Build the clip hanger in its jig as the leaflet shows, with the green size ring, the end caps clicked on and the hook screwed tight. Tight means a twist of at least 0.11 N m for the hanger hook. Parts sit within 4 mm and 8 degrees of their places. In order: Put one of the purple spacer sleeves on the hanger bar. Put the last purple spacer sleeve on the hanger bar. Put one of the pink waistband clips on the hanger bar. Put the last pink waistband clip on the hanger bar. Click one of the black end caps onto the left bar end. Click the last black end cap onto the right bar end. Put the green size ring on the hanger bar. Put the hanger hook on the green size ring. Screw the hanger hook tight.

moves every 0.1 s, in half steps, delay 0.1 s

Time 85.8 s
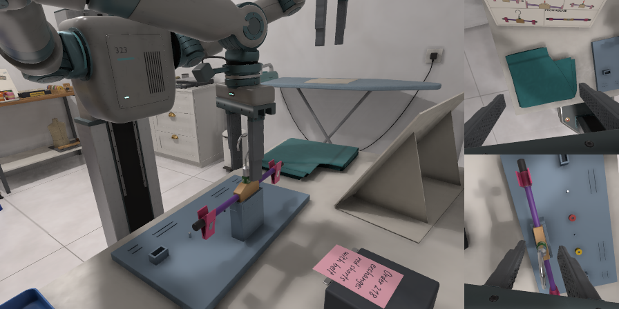C521 R504556383500600500439500579056e429466348 L572498476500600500435500424128e554456556

R498500500500364500500
R498500500500364500500e503524495
R498500500500364500500
R496498501500364500500
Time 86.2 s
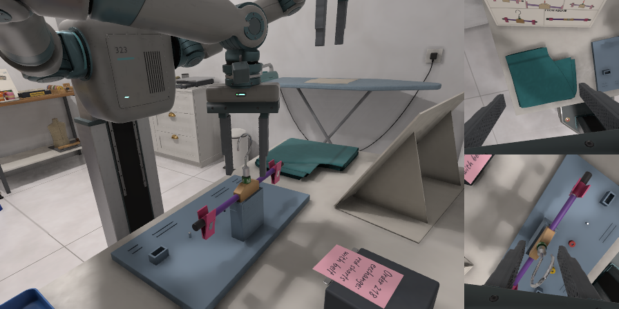C521 R504556382500600500401500511056e429470347 L572498476500600500435500424128e554456556

R496498501500362500500e501518496
R498498500500362500500
R498498500500364500500
R498498500500364500500
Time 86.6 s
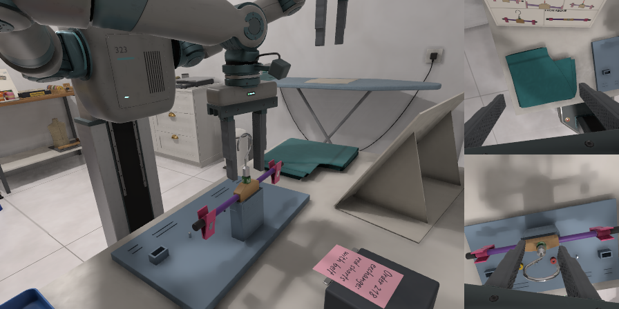C521 R504556383500600500424500435056e429472346 L572498476500600500435500424128e554455556

R498498498498364500500e499518496
R496500501500364500500
R496498501500370500500e500512498
R498498500500408500500
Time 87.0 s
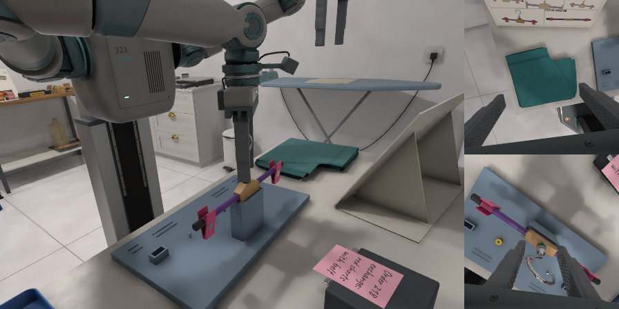C521 R504556383500600499494499400056e429476345 L572498476500600500435500424128e554456556

hold
R498498500
R498498500500496498460
R496498501500498498460
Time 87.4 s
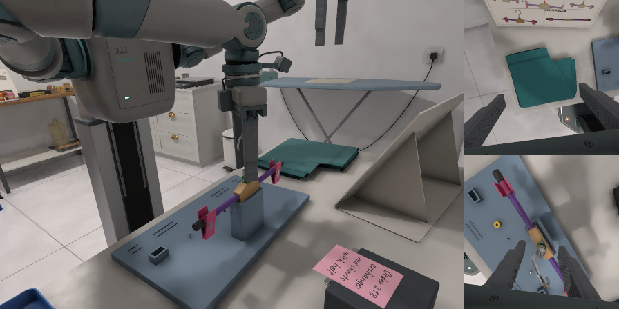C521 R504556383500600499525499403056e428476345 L572498476500600500435500424128e554456556

R498498498500500500460
R498498498500500500477
hold
hold
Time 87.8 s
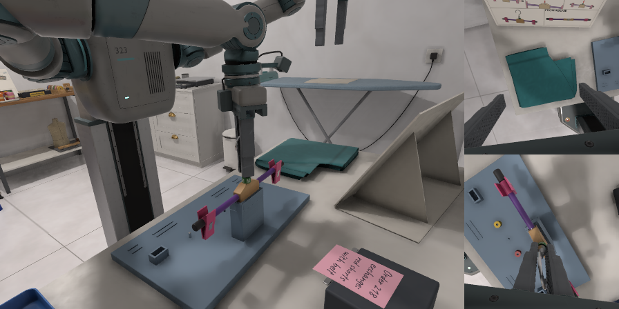C521 R504556383500600500525500403013e428477345 L572498476500600500435500424128e554456556

R496500499500508500500
R498500498500546500500
R498500498500588500500
R498500498500620500500e505486505
R496500499500632500500
